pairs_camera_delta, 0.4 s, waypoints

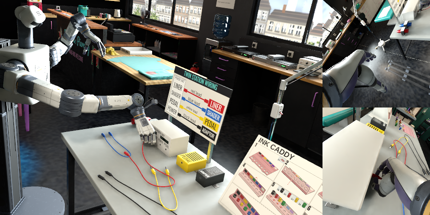R -55 178 1520, 8 87 50, 47 41 -78, 0, tips 17 35 106, 19 56 108, 7 45 63, -10 43 56, -22 42 51. L -424 -335 1905, -10 93 35, -99 -12 2, 96, tips 15 12 123, 21 -106 124, 4 -106 125, -13 -107 122, -28 -104 102. Base. Camera 726, 11 -93 -35

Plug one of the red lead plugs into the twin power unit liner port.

R: position x=+8 y=-1 z=+5 rotation rx=-0.4 ry=+4.0 rz=+1.5 thumb thumb_x=+2 thumb_y=+17 thumb_z=-10 index index_x=+3 index_y=-16 index_z=-10 middle middle_x=+0 middle_y=+0 middle_z=+0 ring ring_x=+0 ring_y=+0 ring_z=+0 little little_x=+1 little_y=+0 little_z=+0 | L: position x=+1 y=+0 z=+0 | base forward=+0 left=+0 turn_left=+0.0
